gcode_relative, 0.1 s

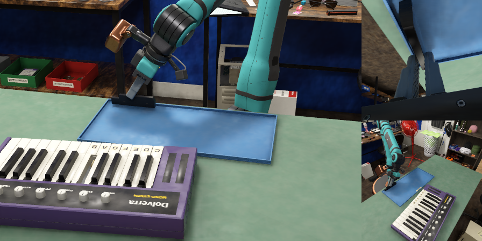R 413 -227 46, 8 -52 -85, 99 14 0, 10. Camera 1556 345 660, -82 -31 -48, -35 94 -1

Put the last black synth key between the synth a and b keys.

G91 G1 X13.2 Y1.4 Z6.4 A0.0 B0.0 C3.0 S0.4
